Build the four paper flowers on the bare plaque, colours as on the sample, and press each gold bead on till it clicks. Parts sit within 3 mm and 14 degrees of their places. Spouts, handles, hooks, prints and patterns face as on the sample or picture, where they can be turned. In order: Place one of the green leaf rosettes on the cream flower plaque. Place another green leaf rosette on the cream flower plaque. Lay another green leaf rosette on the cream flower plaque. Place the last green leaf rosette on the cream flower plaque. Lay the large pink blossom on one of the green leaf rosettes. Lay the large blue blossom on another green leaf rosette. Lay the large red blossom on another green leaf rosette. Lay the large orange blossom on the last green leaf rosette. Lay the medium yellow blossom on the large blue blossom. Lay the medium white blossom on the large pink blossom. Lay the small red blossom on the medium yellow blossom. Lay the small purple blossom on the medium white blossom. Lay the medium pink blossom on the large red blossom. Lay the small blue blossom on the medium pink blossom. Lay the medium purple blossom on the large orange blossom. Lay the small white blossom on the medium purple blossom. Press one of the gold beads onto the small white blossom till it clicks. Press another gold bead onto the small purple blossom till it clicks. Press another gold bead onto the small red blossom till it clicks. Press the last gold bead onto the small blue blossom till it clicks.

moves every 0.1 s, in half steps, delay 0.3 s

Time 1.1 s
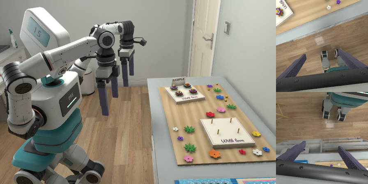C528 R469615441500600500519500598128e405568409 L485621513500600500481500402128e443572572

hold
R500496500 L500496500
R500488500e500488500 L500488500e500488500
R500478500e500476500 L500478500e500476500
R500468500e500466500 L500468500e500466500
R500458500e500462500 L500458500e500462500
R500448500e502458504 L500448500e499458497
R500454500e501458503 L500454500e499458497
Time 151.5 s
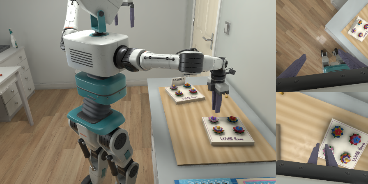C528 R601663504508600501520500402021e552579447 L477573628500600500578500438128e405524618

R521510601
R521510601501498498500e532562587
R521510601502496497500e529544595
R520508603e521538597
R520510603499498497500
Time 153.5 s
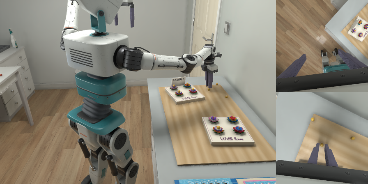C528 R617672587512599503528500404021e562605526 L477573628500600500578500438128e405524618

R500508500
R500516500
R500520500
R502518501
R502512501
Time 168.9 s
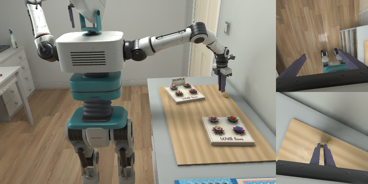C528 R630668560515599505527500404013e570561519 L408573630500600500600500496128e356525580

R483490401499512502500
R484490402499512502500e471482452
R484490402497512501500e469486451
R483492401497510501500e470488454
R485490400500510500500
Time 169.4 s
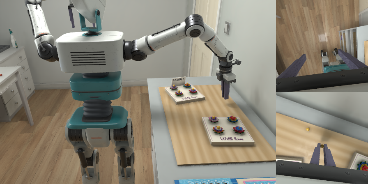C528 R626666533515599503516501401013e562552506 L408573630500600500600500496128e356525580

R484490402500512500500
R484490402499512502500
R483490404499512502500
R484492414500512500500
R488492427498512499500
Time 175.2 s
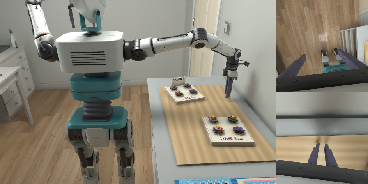C528 R637671557500600500484500401021e575575527 L409573631500600500600500496128e356525580

hold
hold
R500500500
hold
hold
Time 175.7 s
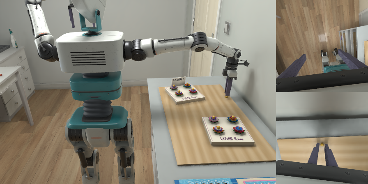C528 R638672560500600500483500402021e576577528 L408573630500600500600500496128e356525580

R500508500
R500514500
R500520500
R500520500
R500514500
R500506500
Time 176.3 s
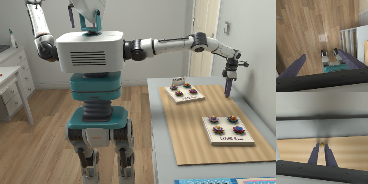C528 R638675560500600500483500401021e576578529 L408573630500600500600500496128e356525580

hold
R500502500
R500500500500500500479
R500500500
hold
hold
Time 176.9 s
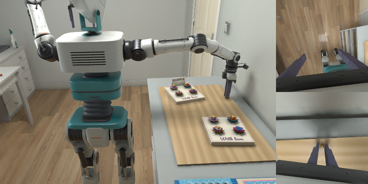C528 R638677560500600500483500401021e576579529 L408573630500600500600500496128e356525580

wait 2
R500498500
R499486495
R497474486
R492474463
R485478435
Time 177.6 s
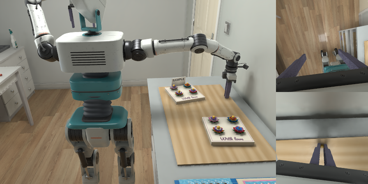C528 R638677560500600500483500401013e576578529 L408573630500600500600500496128e356525580

R482480417
R480480409
R478478405
R478478405e476466451
R481478404e474474450
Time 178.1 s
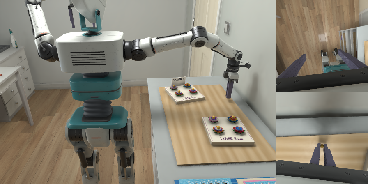C528 R635670544501600501483501402013e572565519 L408573630500600500600500496128e356525580

R478480405e475478452
R478480405
R480478406
R481478404
R478480405
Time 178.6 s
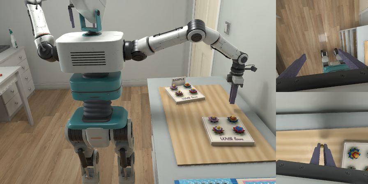C528 R628664515501600501483501401013e564557505 L408573630500600500600500496128e356525580

R479486403
R481492404
R481498404
R480504406
R482508414
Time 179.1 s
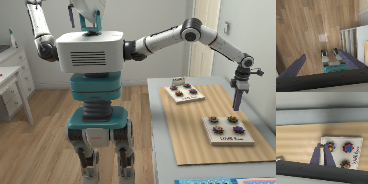C528 R623659491500600501483501401013e557556493 L408573630500600500600500496128e356525580

R484510430
R490508450
R494506468
R498506485
R499506497
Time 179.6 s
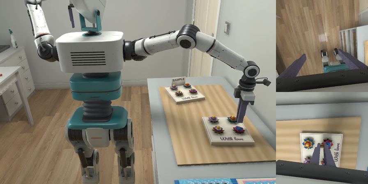C528 R618661468500600501483501402013e552561485 L408573630500600500600500496128e356525580

hold
hold
hold
R500506500
R500512500
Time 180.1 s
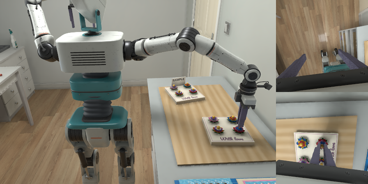C528 R617662465500600500483500401013e552562484 L408573630500600500600500496128e356525580

R500514500
R502512501
R502510501
R500510500
R500514500
R500516500
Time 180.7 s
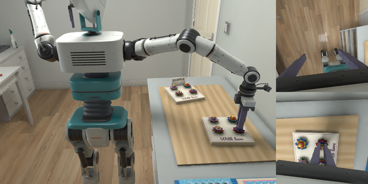C528 R617665465500600500483500401013e553564484 L408573630500600500600500496128e356525580

R502518501
R502522501
hold
hold
R502512501
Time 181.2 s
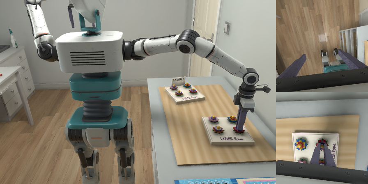C528 R617666465501600500483500402013e553565484 L408574631500600500600500496128e356525580

R502502501
R502498501
hold
R503496499
hold
